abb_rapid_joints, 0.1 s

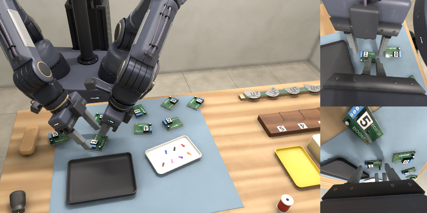R joints -35 43 -10 96 30 33 103, 467 109 31, 10 55 -83, -98 18 0, 66. L joints 13 28 18 98 -4 59 -94, 454 144 44, -8 -42 -90, -98 17 1, 13. Torso joints 383. Camera 1014 278 636, -75 3 -67, 1 100 4
T_ROB_R: MoveAbsJ [-35.2,42.7,-10.0,96.3,30.0,33.1,103.4], vmax, fine, tool0;
T_ROB_R: g_MoveTo 65.8;
T_ROB_L: MoveAbsJ [12.7,28.3,18.0,97.9,-3.7,59.3,-93.6], vmax, fine, tool0;
T_ROB_L: g_MoveTo 13.2;
Set_torso [382.5];

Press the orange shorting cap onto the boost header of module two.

T_ROB_R: MoveAbsJ [-33.9,41.2,-8.4,94.1,27.1,37.4,97.6], vmax, fine, tool0;
T_ROB_R: g_MoveTo 25.8;
T_ROB_L: MoveAbsJ [11.0,26.0,15.7,94.7,-2.7,65.1,-84.3], vmax, fine, tool0;
